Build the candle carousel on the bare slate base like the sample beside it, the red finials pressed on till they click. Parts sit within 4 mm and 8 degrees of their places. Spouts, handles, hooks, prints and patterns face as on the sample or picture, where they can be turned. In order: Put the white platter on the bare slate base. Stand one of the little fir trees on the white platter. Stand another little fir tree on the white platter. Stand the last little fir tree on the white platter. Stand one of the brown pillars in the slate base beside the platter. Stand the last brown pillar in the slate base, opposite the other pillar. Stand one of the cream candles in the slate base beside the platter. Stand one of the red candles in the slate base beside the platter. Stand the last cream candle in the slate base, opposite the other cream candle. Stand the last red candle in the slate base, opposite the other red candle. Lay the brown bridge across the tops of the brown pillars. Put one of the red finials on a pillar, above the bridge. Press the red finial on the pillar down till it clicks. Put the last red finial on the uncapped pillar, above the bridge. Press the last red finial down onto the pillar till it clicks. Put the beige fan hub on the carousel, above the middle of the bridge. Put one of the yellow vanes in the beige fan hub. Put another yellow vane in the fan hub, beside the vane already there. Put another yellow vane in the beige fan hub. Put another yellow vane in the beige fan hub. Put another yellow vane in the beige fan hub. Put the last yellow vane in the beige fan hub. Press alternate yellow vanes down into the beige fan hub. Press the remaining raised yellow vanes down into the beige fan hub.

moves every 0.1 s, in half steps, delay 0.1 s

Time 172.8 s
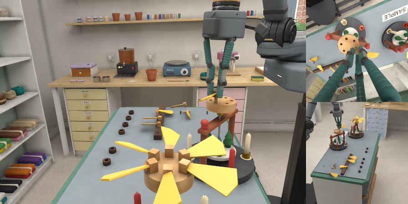C519 R538547395494600495529497404016e581449435

R500510500
R500510500
hold
hold
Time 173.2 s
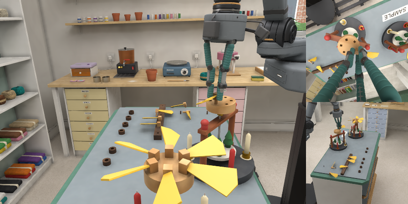C519 R538548394494600495529497404016e580449435

R500500500500500500500
R501500502
hold
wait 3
R501500502502500499513
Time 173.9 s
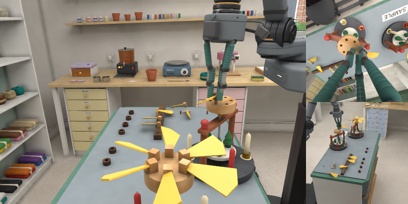C519 R538548394493600495529497404016e580449435

hold
hold
hold
R500498500
